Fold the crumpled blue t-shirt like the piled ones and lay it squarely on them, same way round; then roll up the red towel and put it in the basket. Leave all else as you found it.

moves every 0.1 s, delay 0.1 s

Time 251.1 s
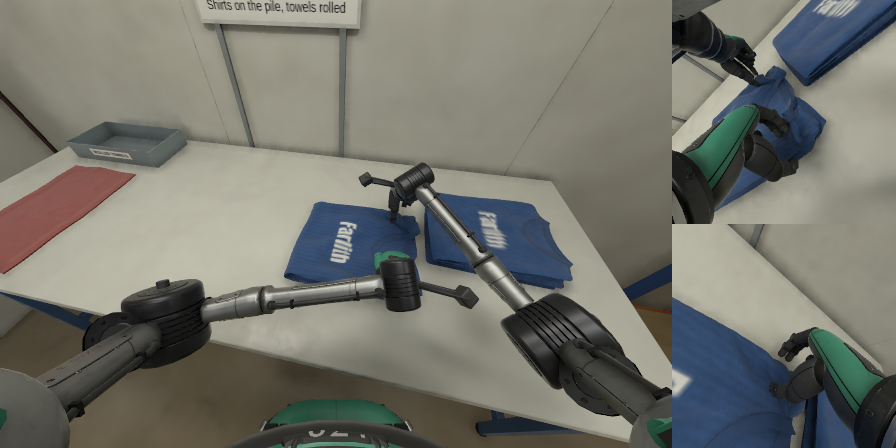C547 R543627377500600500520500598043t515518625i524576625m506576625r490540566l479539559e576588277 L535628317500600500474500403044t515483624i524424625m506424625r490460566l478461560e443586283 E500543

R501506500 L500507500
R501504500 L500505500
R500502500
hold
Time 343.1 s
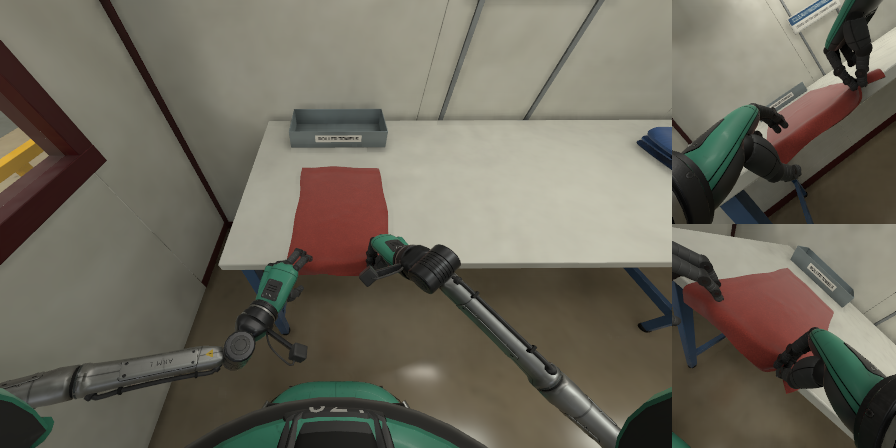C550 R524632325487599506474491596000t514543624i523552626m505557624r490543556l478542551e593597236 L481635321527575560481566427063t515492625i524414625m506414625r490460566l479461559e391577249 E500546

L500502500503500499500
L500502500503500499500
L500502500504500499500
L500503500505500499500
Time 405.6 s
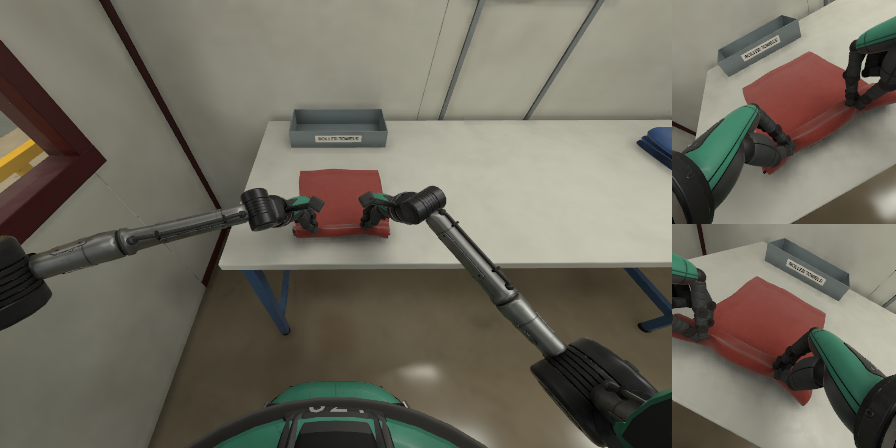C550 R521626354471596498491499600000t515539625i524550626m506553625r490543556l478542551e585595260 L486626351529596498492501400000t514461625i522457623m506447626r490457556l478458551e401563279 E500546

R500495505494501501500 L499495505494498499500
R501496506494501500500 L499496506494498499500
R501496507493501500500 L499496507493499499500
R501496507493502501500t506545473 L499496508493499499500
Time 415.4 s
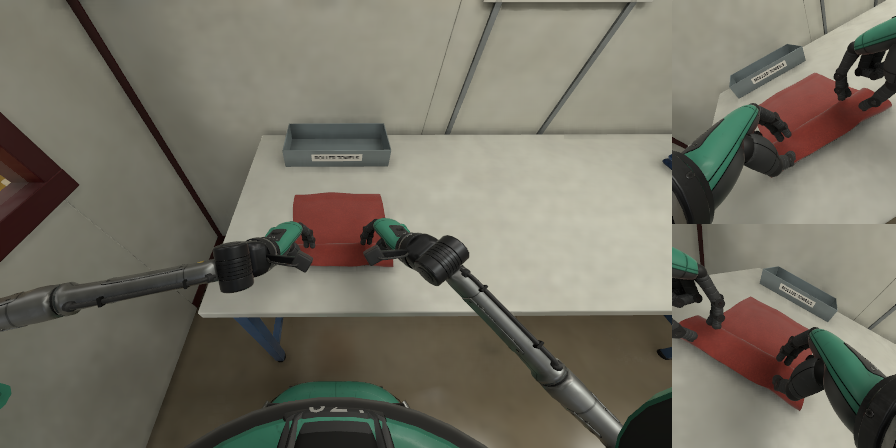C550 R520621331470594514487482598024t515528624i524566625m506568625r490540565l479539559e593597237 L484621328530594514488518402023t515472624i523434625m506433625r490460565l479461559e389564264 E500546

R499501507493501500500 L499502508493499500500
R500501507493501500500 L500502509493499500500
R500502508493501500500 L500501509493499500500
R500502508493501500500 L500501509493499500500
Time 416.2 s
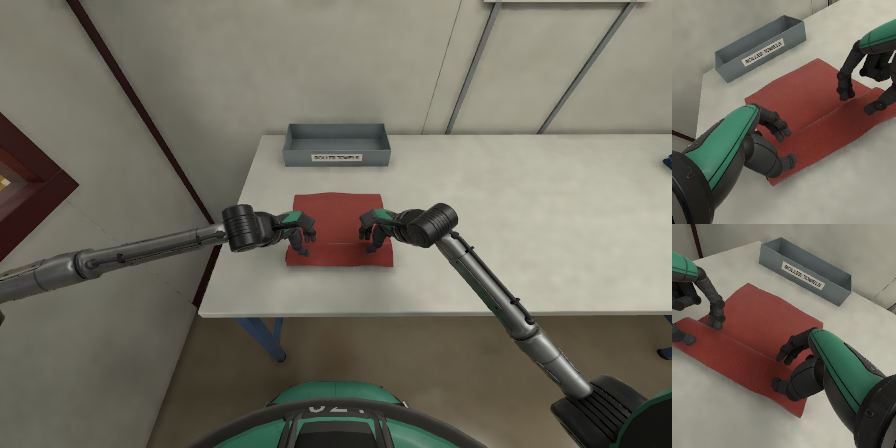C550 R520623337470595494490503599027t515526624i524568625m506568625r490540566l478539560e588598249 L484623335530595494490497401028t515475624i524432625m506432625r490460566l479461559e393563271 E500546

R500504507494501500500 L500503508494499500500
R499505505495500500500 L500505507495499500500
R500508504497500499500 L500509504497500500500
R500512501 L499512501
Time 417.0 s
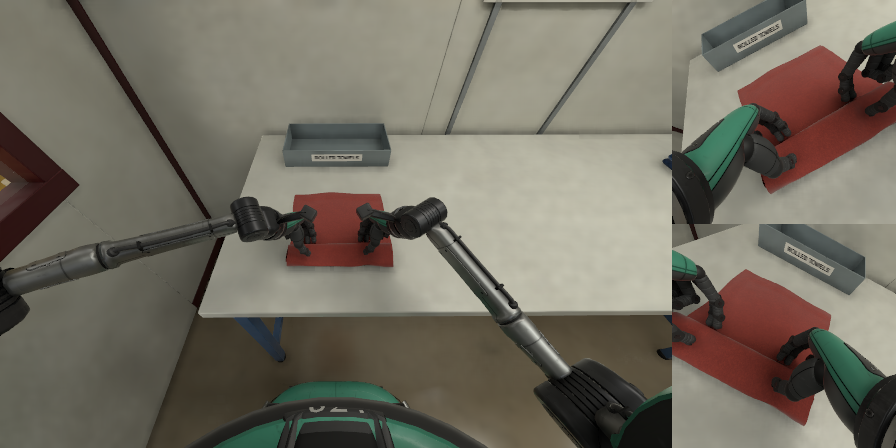C550 R520629340471595486491512599027t515526624i524568625m506568625r490540566l478539560e585598254 L484629338530594486491488401028t515475624i524432625m506432625r490460566l479461559e396564274 E500546

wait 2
R500500499
R500501499
L501501500
R499501500
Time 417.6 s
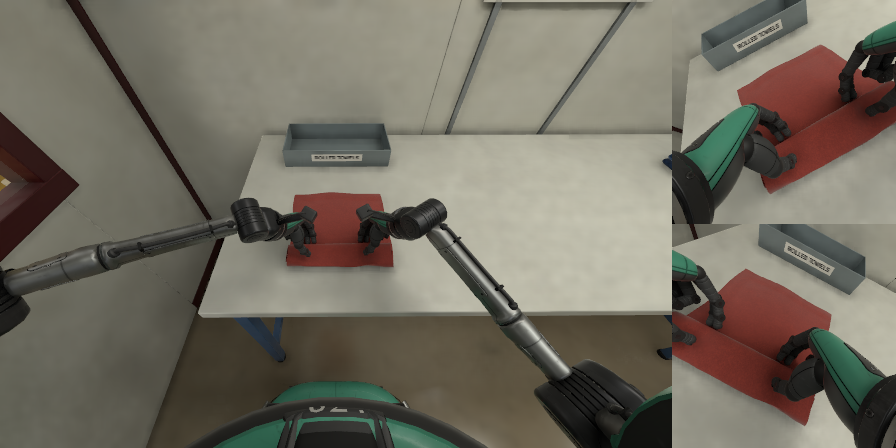C550 R520629339471595486491512599027t515526624i524568625m506568625r490540566l478539560e585598253 L484629338530594486491488401028t515475624i524432625m506432625r490460566l479461559e396564274 E500546

R499501500 L500502499
R500501500
R500501500t500499500 L500501499
R500501500 L501501500t500500501
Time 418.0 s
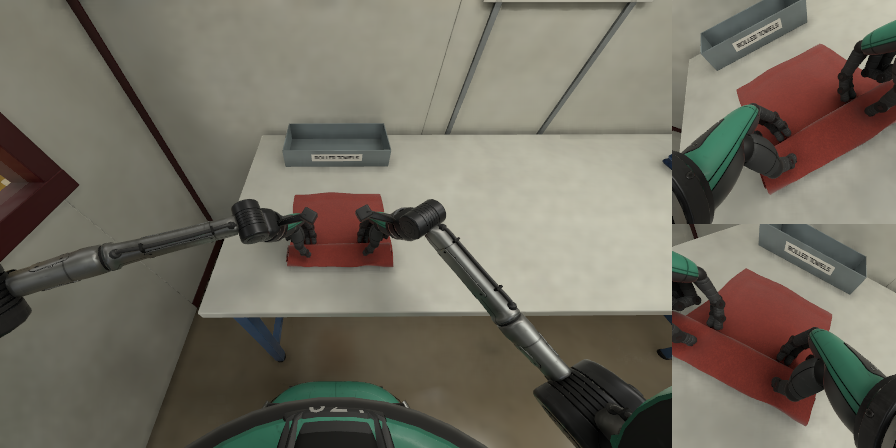C550 R519630339471595486491512599027t515526624i524568625m506568625r490540566l478539560e585598253 L484630338530594486491488401028t515475624i524432625m506432625r490460566l479461559e396565274 E500546

L501501500499500500500
hold
hold
hold
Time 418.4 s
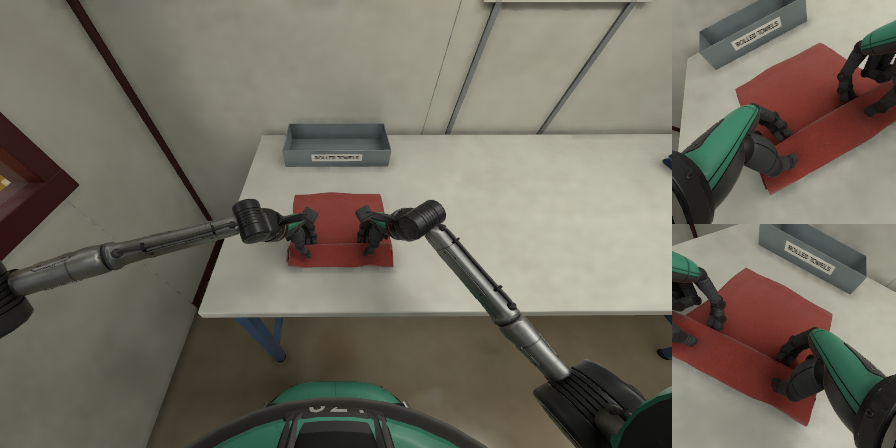C550 R519630339471595486491512599028t515525624i524568625m506568625r490540566l478539560e585598253 L484630338530594485491487401028t515475625i524432625m506432625r490460566l479461559e397565274 E500546

R500500499t500504500i500495500m500496500 L500500499t500493499i500505500m500504500
R500500498
R500500498t500504500i500495500m500495500 L500500498t500494500i500505500m500505500
R500500498t500504500i500495500m500495500 L500500498t500496500i500505500m500505500
Rt500504500i500495500 L500501498t500496500i500505500m500505500
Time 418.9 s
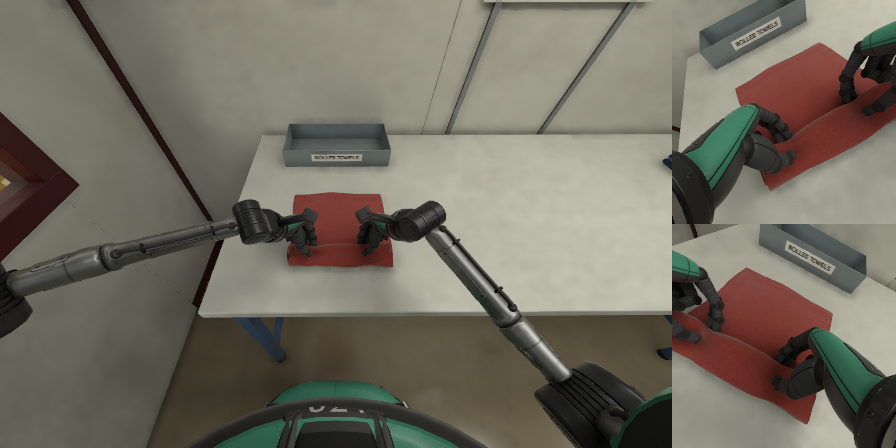C550 R519630339471595486491512599019t515529624i524563625m506563625r490540566l478539560e585598253 L484630337530594485491488401017t515469624i524437625m506437625r490460566l479461559e397565274 E500546

R500501498t500504500i500495500m500495500 L500501498t500495500i500505500m500505500
R500501498t500504500i500495500m500495500 L500501498t500495500i500506500m500505500
R500501498t500505500i500494500m500495500 L500501498t500494500i500506500m500506500
R500500498t500505500i500494500m500495500 L500501498t499492499i500506499m500507499
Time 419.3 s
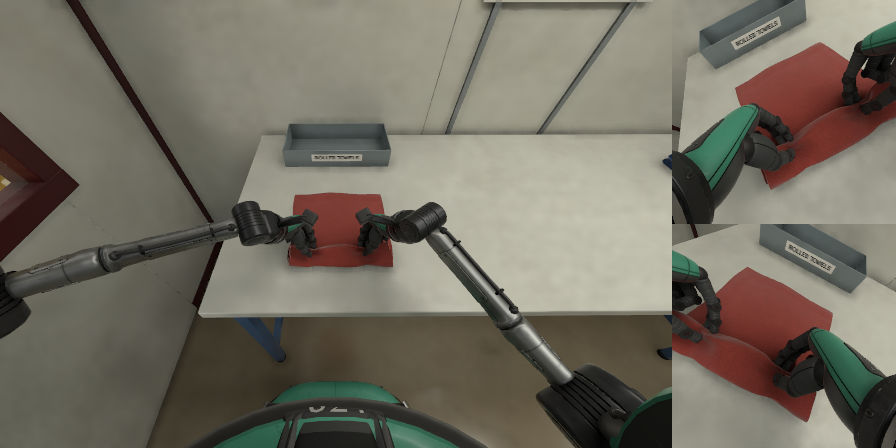C550 R519630338471595486491511599010t515532625i524557626m506558625r490540566l478539560e585598252 L484630336530594486491488401010t516467625i524443626m507440626r490460566l479461559e396565274 E500546

R500501498t500506500i500494500m500494500 L500500498t499491499i500507499m500507499
R500501498t500507499i500493499m500494499 L500500498t499496499i500506500m499503499
Rt500508499i499493498m500493499 Li499506499
R500501499499500500500t499504499m500492499 L500501499t500487496i498505498m499507497
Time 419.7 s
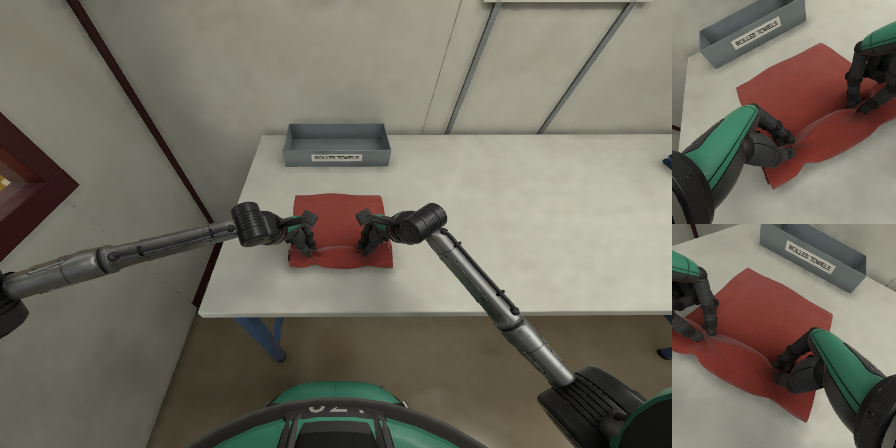C550 R519630338470595486491511599004t516534626i525551626m507555627r490540566l478539560e585598252 L484630336530594486491488401004t515465626i525448626m507443627r490460566l479461559e396565274 E500546

Rt500512497i498495498m499494497 Lt503469488i496511495m499515493r500500498l500500498
Rt502529488i495487494m498486491r500500498l501500498 Lt505455477i494517491m498521488r500500497
Rt505544477i493480490m497479486r500500497 Lt507451471i494520488m498522486r500500497l501500497
Rt506546473i493476488m497478486r500500497l501500497 Lt506452472i493522488r500500497
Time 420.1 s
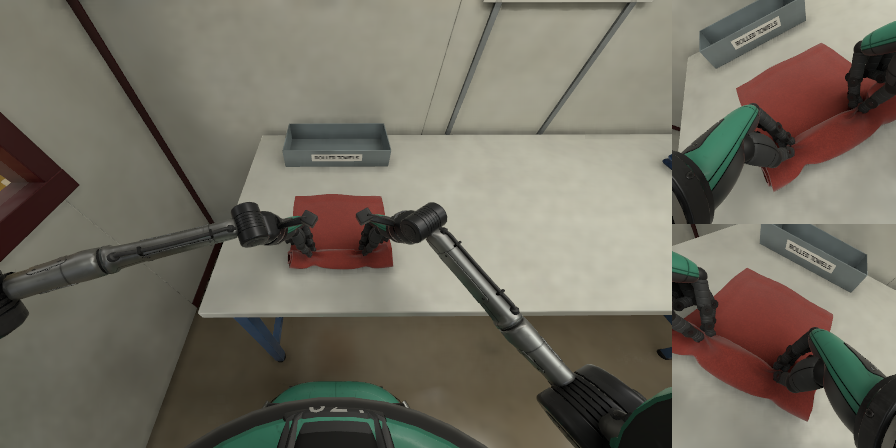C550 R519630337470594486491512599000t515537625i522550626m508552626r490540565l479539559e585598252 L484630336530594486491488401000t516463625i525449626m507446625r490460564l479461558e396565274 E500546

Ri494476487r500500497 Li492523488m497521487r500500497l501499497
Rr500500497l501500498 Lr500500497
Ri492479488r500500497l500500498 Lr500500497l500500498
Rr500500497l500500498 Lr500499497l500500498
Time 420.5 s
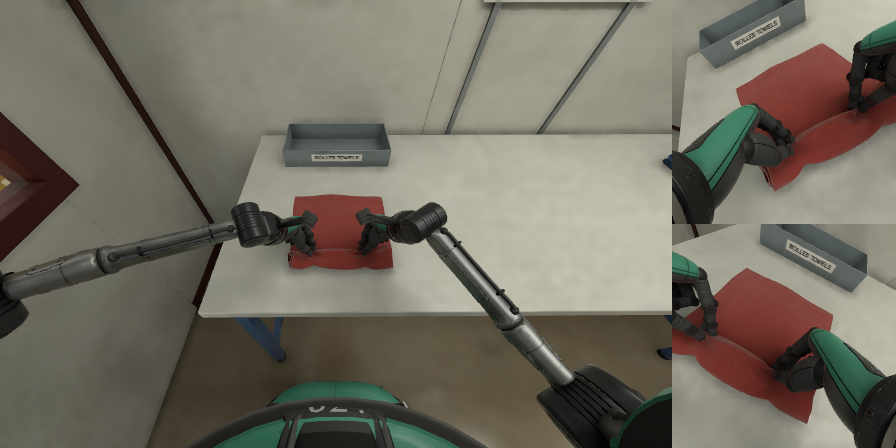C550 R519630337470594486491512599000t516538625i524548625m506550625r490540561l479539556e585598252 L484630336530594485491488401000t516461625i525447626m507446625r490460560l479460554e396565274 E500546

R500500500l500500498 L499500500l500500498
R500498500501500500500r500501497l500501498 L499499500501500501500r500499498l500499498
R500497499502500500500l500501498 L500497500502500501500
R501496499503499500500l500501498 L499495499503500501500r500499499l500499499
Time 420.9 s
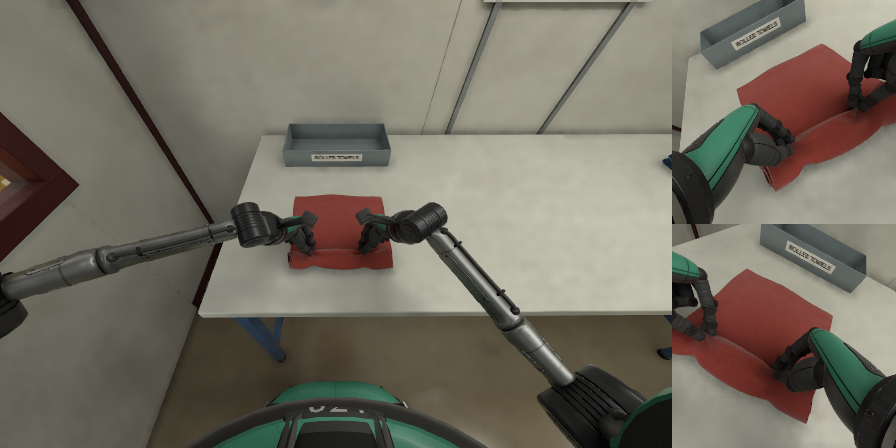C550 R519630337470595487491511599000t516538625i525549625m506550625r490540558l479540553e585598252 L484630336529595486491488401000t516461625i525447626m507446625r490459557l479460552e396565273 E500546

R501494499503499500500r500501499 L499494499504501500500l500499499
R501493499504499499500l500501499 L499493499504501500500r499499499
R501493499504499499500r499501499 L499492499504501501500r499499499
R501494498504499500500r499501499 L500493498504500501500
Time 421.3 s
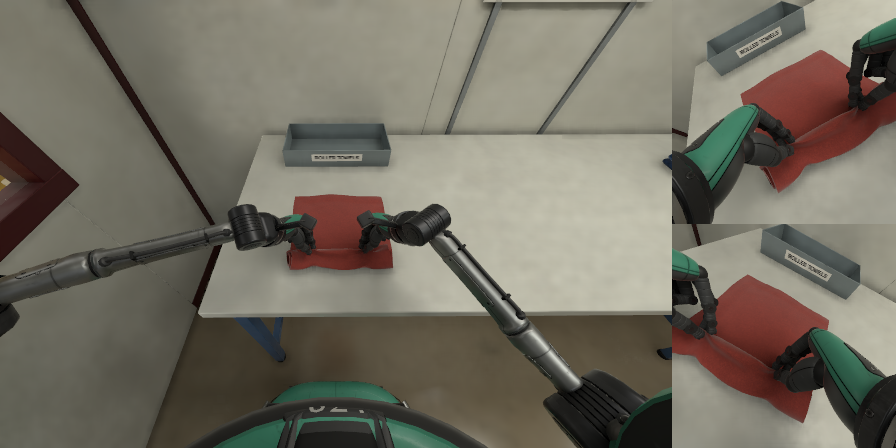C550 R520627337471595491490506599000t516538625i525549625m506550625r490541557l478541551e587598250 L484627335529595491490494401000t516461625i525447626m507446626r490458556l478459551e395564272 E500546

R500494498504500500500r499501499 L500495497504500500500
R500495497504500500500r500501499 L499496497504501500500
R500496496504499500500 L499496496504501501500
R501496497505499500500r500501500 L500496496504501501500
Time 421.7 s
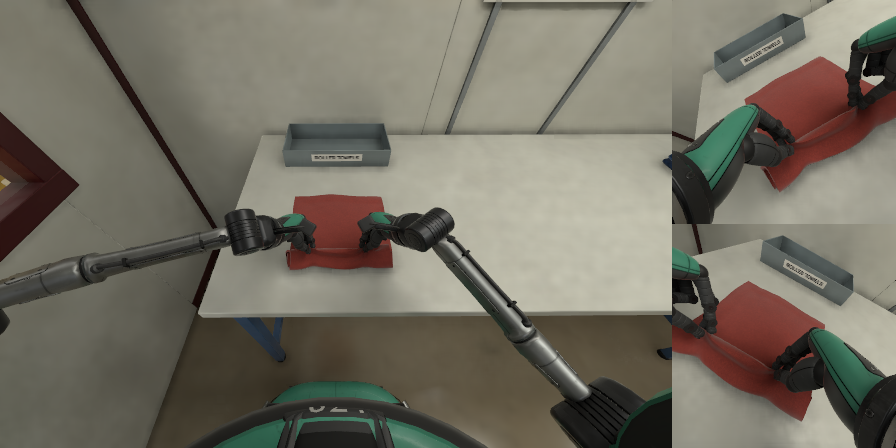C550 R520625336471596496489500599000t516538625i525549625m506550625r490542556l478542551e588598248 L484625334528596497489500401000t516461625i525447626m507446626r490457556l478459551e393564271 E500546

R501496497504499499500 L500496497504500500500
R500496497503500499500 L500496497504500500500
R500497498503500500500 L500497498503501500500
R500498498 L499498498502500500500
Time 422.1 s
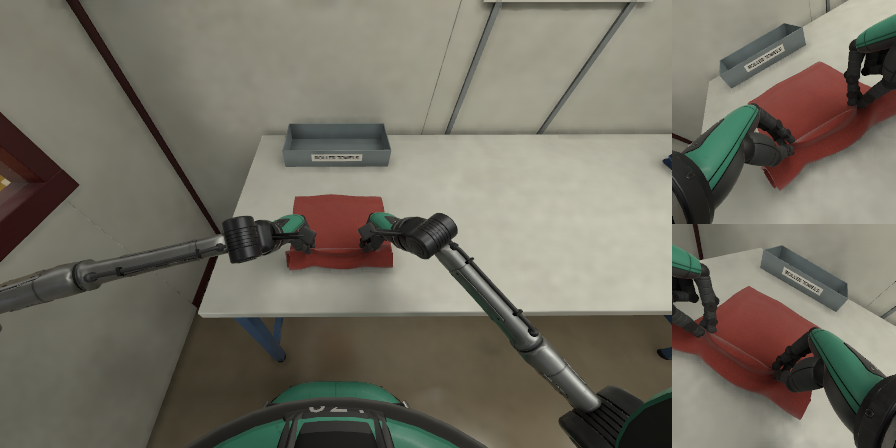C550 R520624335472596502488495599000t516538625i525549625m506550625r490543556l478542551e589598246 L484624333528596502489506401000t516461625i525447626m507446626r490457556l478459551e392564269 E500546

R500499499501500500500 L499499499501500500500
hold
L500500500
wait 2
R501498497502499500500 L500499497502500500500
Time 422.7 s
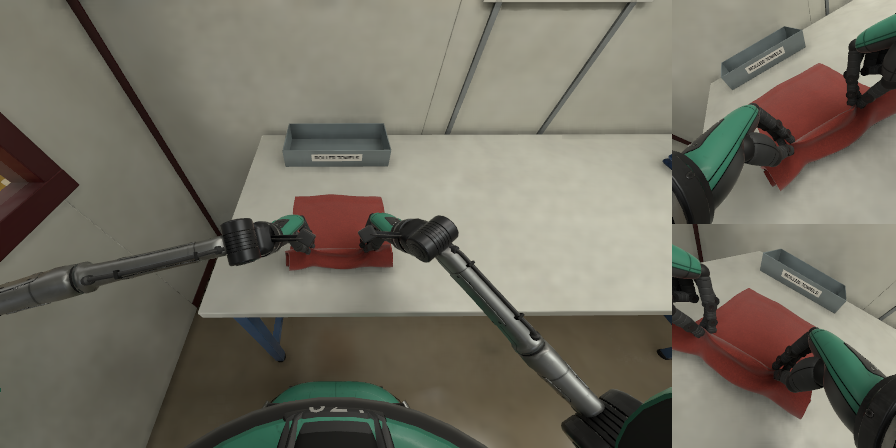C550 R520623335472596503488493599000t516538625i525549625m506550625r490543556l478542551e589598245 L484623333528596503488507401000t516461625i525447626m507446626r490457556l478459551e392564268 E500546

R500497495503499500500 L501498495503501500500
R500497494503499499500 L501497493503501501500
R500497494503499499500 L500497493503501501500m498522486
R500498494503499500500 L500498494504501500500
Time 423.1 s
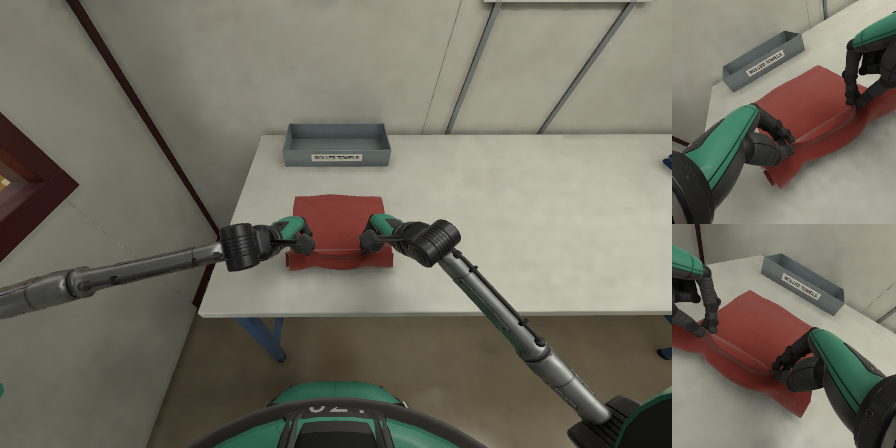C550 R520622333472596506487490599000t516538625i525549625m506550625r490543556l478542551e591598243 L484623331528596506487510401000t516461625i525447626m507446626r490457556l478459551e391565267 E500546

R499498494503499500500 L501498495
L500498497502500500500
R500499498
L500500499
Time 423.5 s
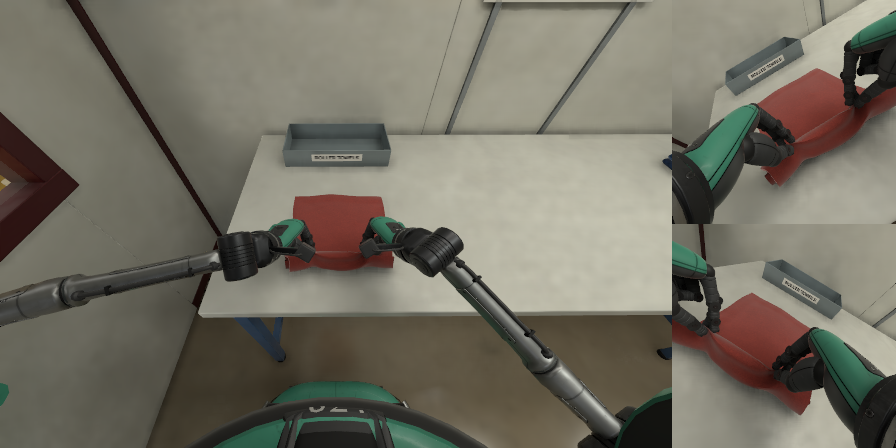C550 R519622331472596510486486598000t516538625i525548625m506550625r490543556l478542551e592598240 L484622329528596510486514402000t516461625i525446626m506446626r490457556l478459551e390565265 E500546

hold
B499500500
B490500500
B476500500
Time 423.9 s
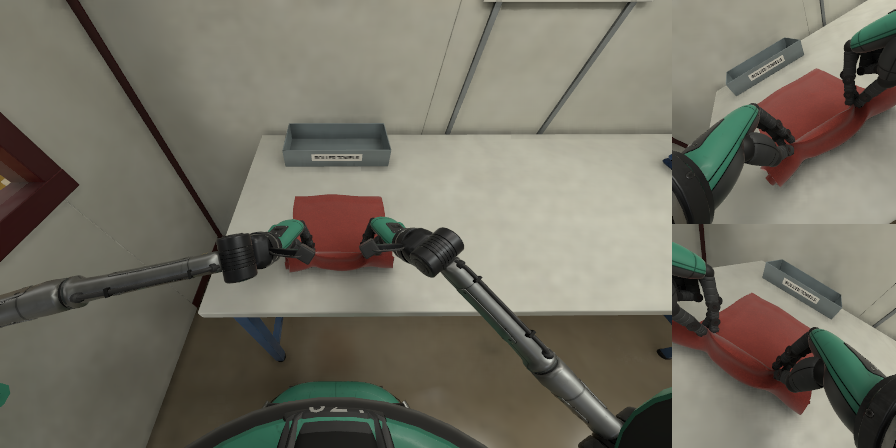C550 R519622331472596509486486598000t516538625i525548625m506550625r490543556l478542551e592598240 L484622329528596510487514402000t516461625i525446626m506446626r490457556l478459551e390565265 E500546

B466500501
L500496494 B466500501
B475500500
hold
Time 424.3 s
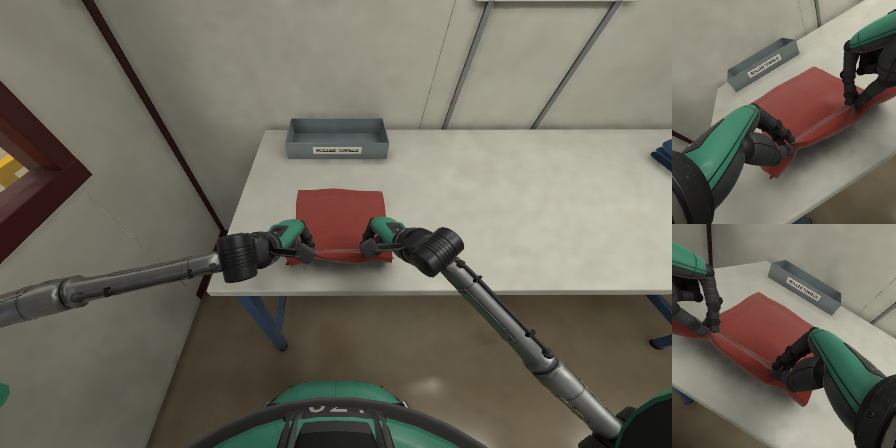C550 R519621332472596510486486598000t516538625i525548625m506550625r490543556l478542551e592598244 L484621330528595511486515402000t516461625i525446626m506446626r490457556l478459551e390565269 E500546

hold
hold
hold
hold
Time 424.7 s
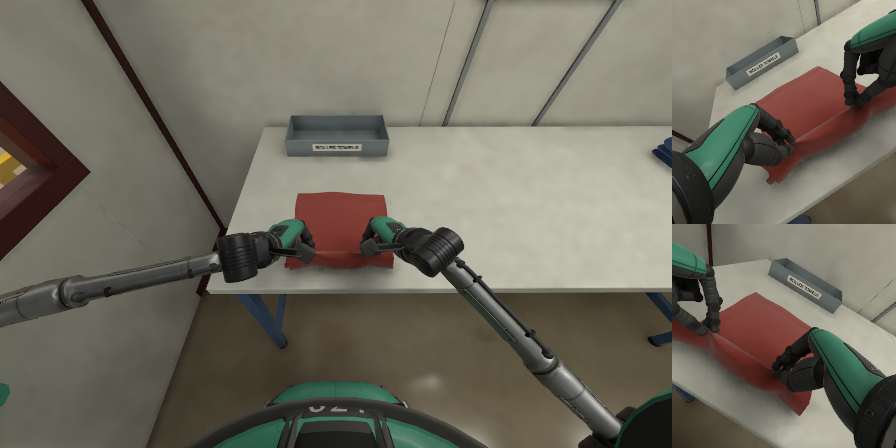C551 R519622330472596509486487598000t516538625i525548625m506550625r490543556l478542551e592598238 L484622329528596510487514402000t516461625i525446626m506446626r490457556l478459551e390565263 E500546

hold
hold
hold
hold
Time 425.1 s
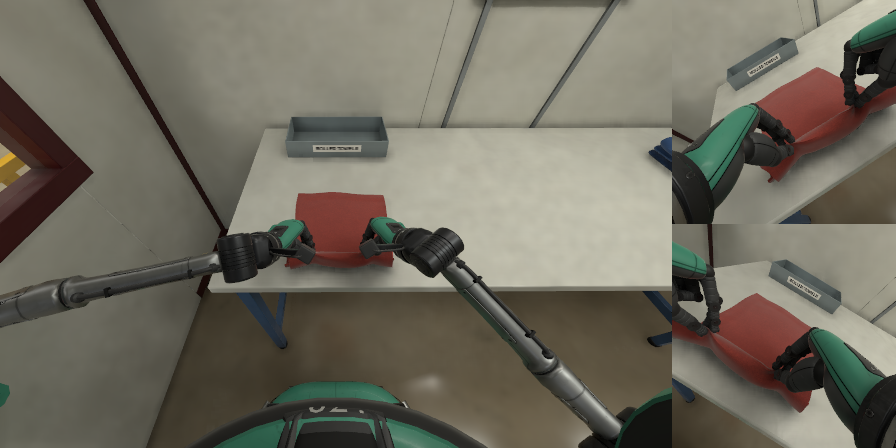C550 R519622331472596509486486598000t516538625i525548625m506550625r490543556l478542551e592598240 L484622329528596510487515402000t516461625i525446626m506446626r490457556l478459551e390565265 E500546

hold
hold
R500500499501500500500 L500500499501500500500
R500501499 L500501499
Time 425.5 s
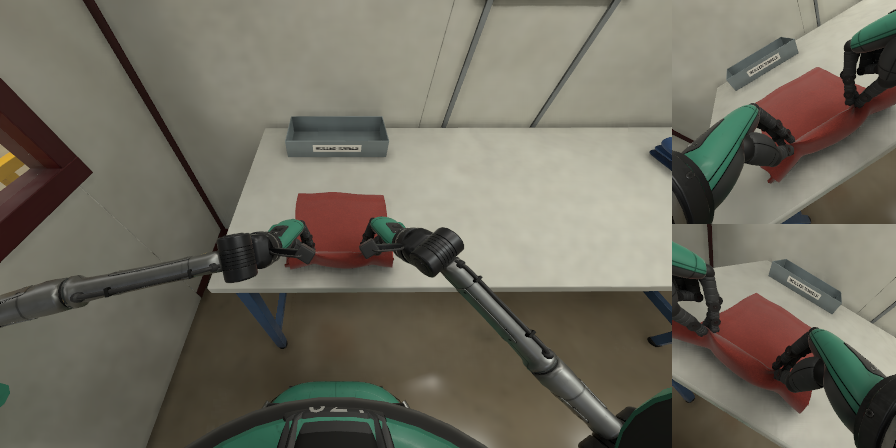C550 R519622331472596510486486598000t516538625i525548625m506550625r490543556l478542551e592598240 L484622329528596511487515402000t516461625i525446626m506446626r490457556l478459551e390565266 E500546

R500502499502500500500 L500502499502500500500
R500502499503500500500 L500502498503500500500
R500503498503500500500 L500502497503500499500
R500503497504500501500 L500503497503500499500
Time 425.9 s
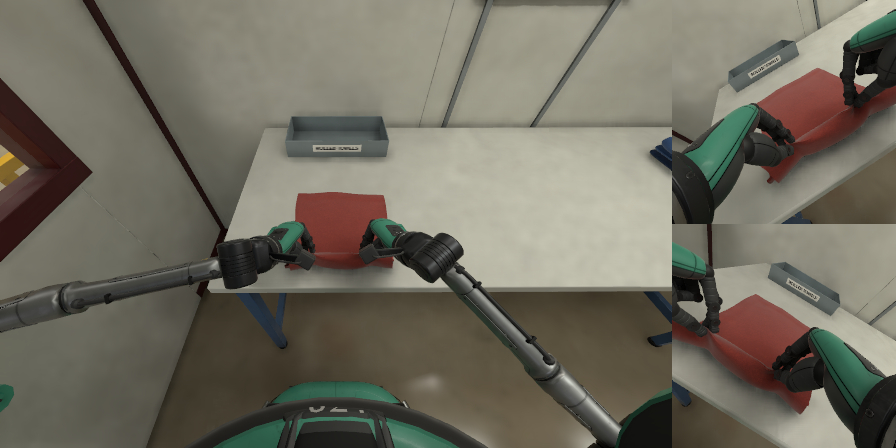C550 R519623331472595513486483598000t516538625i525548625m506550625r490543556l478542551e592598238 L484623329528595514486518403000t516461625i525446626m506446626r490457556l478459551e390566264 E500546

R500503498504500501500i491479489 L500503497503500500500
R500504498504500500500 L500503497503500500500
R500505498504500500500 L500504498504500499500
R500505498503500501500 L500506498504500499500
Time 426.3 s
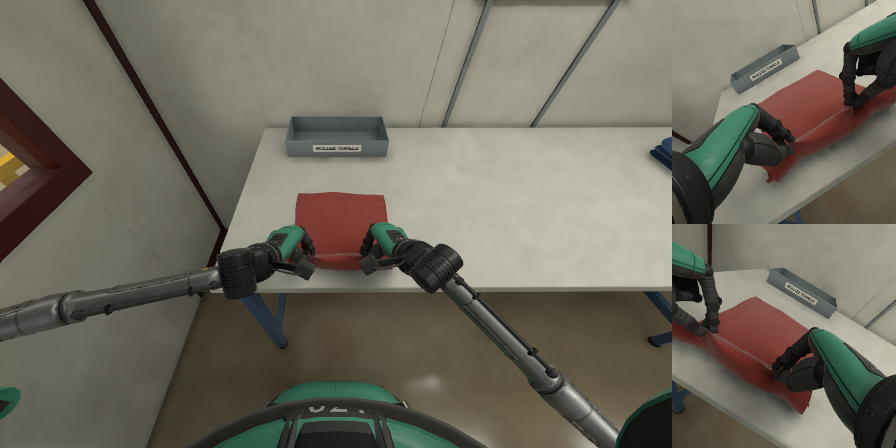C550 R519624330472594518486477596000t516538625i525548625m506550625r490543556l478542551e592598235 L484624328529594518487522403000t516461625i525446626m506446626r490457556l478459551e390567262 E500546

R500506499503500501500 L499506499503500500500
R500507499503500500500 L500507499502500500500
R500506499 L500506500502500500500
R500504500501500500500 L500505500
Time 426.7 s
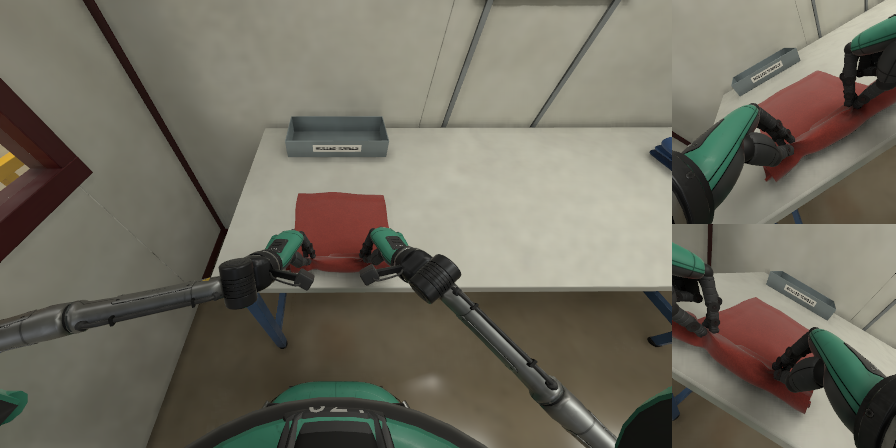C550 R519627330471593522486473595000t516538625i525548625m506550625r490543556l478542551e592598232 L484627327529593522487527405000t516461625i525446626m506446626r490457556l478459551e390569261 E500546

hold
R500501500
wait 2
Rt505543475 Lt506455473m499521487
Rt503531484i495489495m499490492r500499502l500499501 Lt504467483i495516492m499513491r500501502l500501501
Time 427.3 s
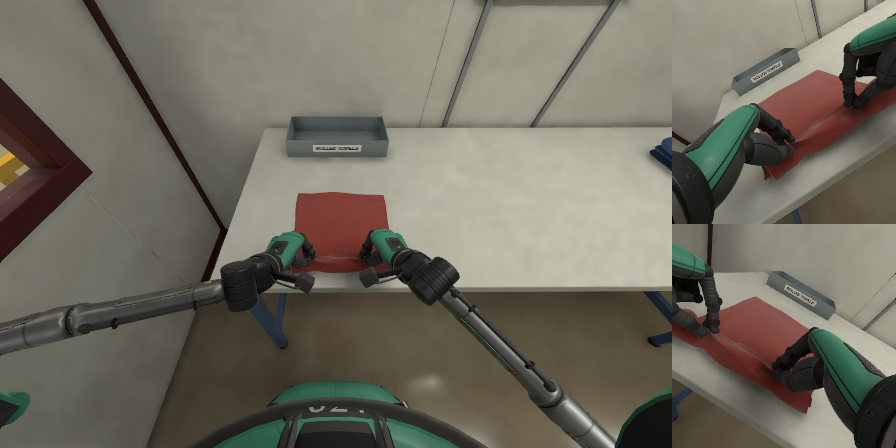C550 R519628330471593523486473595000t516538625i525548625m506550625r490543556l478542551e592598231 L484628327529593522487527405000t516461625i525446626m506446626r490457556l478459551e390570260 E500546

Rt500506496i499506500m500507498r500497504l500499503 Lt501494496i498498498m500497498r500502506l501502505
Rt499488499i500521501m501519500r500498506l501497506 Lt500513499i500486499m502485500l501503506
Rt499483500i500518500m501519501l501498507 Lt501517500i503485499m503483501l501501506
Rt499482501i499517498m501515501r500500503 L500499500t500518501i502486500m503485501r500500502
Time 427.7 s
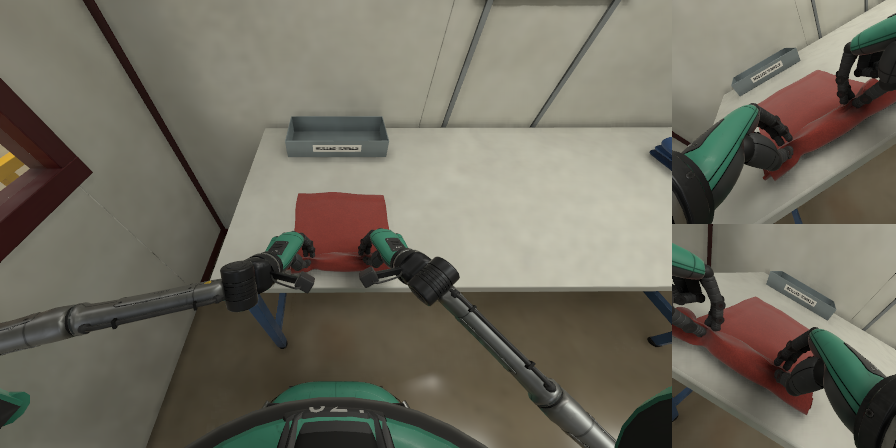C550 R519628330471593523486473595012t515535623i524561626m506562624r490541561l478539556e592598231 L484628327529593522487527405013t515465624i523438625m505437625r490459561l479461556e390570260 E500546

Rt500492501i499506499m500505500r500500502 Lt500508500i501495500m501495500r500500502l500499503
Rt500497501i500501500m500500501r500500502 Lt500502500m501500500r500500502l500500502
Rm500498501r500500502 Lt500499500m500502500r500500502
Rm500499500r500500502 Lr500500502
R500499500i500499500 Lm500501500
